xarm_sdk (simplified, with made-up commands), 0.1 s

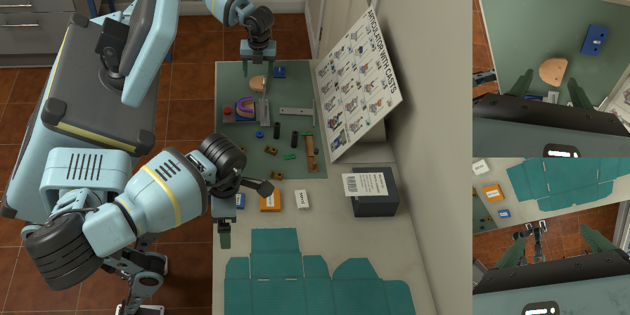R 375 -328 277, 0 0 -100, 0 -100 0, 110. L 482 367 65, 0 1 -100, 100 -9 0, 69. Base. Camera 397 -911 1206, 0 63 -78, 100 -2 -1
right.set_servo_cartesian([375.1, -327.9, 277.3, 180.0, 0.0, 0.0])
right.set_gripper_position(850)
left.set_servo_cartesian([482.5, 366.8, 65.0, 180.0, -0.5, 84.6])
left.set_gripper_position(530)
base.move(0.0, 0.0, 0.0)

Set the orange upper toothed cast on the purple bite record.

right.set_servo_cartesian([375.2, -327.8, 277.6, 180.0, -0.1, 0.1])
left.set_servo_cartesian([482.5, 366.8, 60.0, 179.9, -0.5, 84.7])
base.move(0.0, 0.1, 0.0)
